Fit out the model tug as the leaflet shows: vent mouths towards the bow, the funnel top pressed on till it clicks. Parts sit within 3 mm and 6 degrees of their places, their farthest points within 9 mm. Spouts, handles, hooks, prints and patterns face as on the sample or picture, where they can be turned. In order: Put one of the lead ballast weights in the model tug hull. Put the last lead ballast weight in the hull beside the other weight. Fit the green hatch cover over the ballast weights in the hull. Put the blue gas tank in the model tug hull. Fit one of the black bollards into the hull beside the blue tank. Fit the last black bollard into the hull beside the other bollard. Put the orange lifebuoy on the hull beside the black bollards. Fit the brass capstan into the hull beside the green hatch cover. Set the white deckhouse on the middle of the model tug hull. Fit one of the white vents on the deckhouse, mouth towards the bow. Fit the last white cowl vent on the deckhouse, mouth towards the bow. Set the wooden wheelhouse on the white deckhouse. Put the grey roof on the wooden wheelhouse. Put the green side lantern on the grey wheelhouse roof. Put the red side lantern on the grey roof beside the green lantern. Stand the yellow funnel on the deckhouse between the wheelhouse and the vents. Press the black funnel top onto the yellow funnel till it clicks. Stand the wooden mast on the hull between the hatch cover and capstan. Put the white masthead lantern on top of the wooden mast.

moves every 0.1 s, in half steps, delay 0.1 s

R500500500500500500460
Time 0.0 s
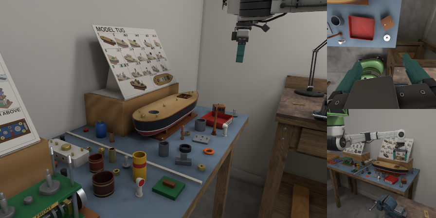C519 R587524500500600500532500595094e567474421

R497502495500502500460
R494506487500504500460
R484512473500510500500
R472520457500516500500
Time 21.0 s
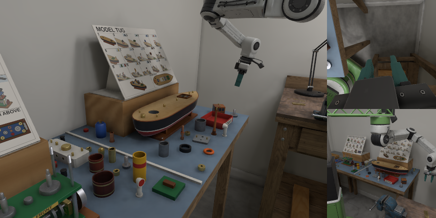C519 R605566565481598505528501596041e554468523

R396510533501444509500e482510484
R395510530501444509500e485510487
R397508525499446510500e487510487
R399508519499446510500e489514488
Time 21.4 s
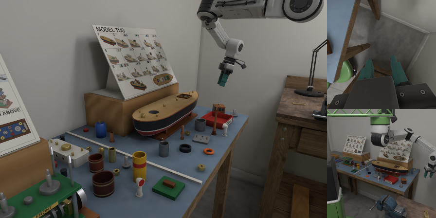C519 R583568572474597496488500599041e551470519

R400508509499444510500
R403508501497444509500
R404508491495446509500e491518489
R404506483496446507500e490512486
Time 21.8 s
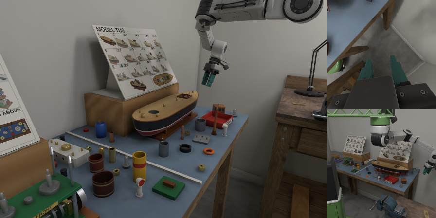C519 R562570573472594483449501586041e549475517

R406506473496446507500
R409508463493446508500
R412510454493446508500
R415506446494444506500
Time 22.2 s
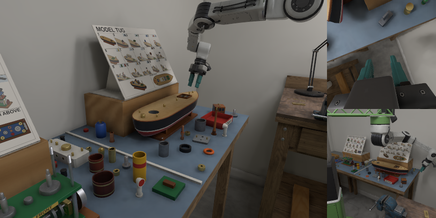C519 R542572567477592468419501559041e546479513

R415508440492444504500e484520473
R420512437491448503500e489520477
R430516443492456504500
R446522455495464503500
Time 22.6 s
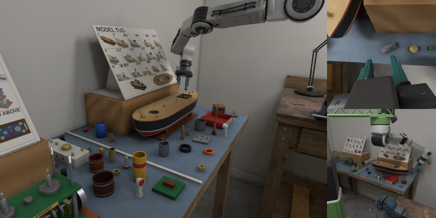C519 R525574555489589456403500524041e543484508

R467524472497478501500
R485520487498490499500
R497512497
R498504499
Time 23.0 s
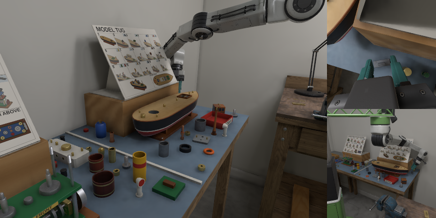C519 R519578549496588453400501509041e544489507

hold
hold
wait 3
R502498501
hold
